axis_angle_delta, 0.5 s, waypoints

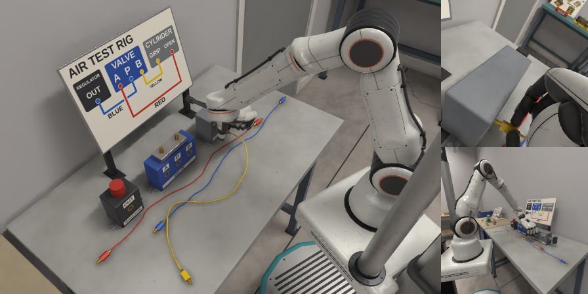R 553 194 51, 13 6 -99, 49 -87 1, 0, tips 25 50 155, 27 78 157, 9 64 88, -15 62 79, -32 60 72. Base. Camera -209 670 957, 58 -34 -74, -51 -86 0

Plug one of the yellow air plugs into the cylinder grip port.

position: -0.3 0.1 0.5; rotation: 0.37 0.70 -0.61 0.1; gripper: 0.0; thumb: 0.3 0.9 -0.4; index: 0.1 -0.8 -0.5; middle: 0.0 -0.1 0.0; ring: 0.0 0.0 -0.1; little: 0.1 0.0 0.0
base: 0.0 0.0 0.0
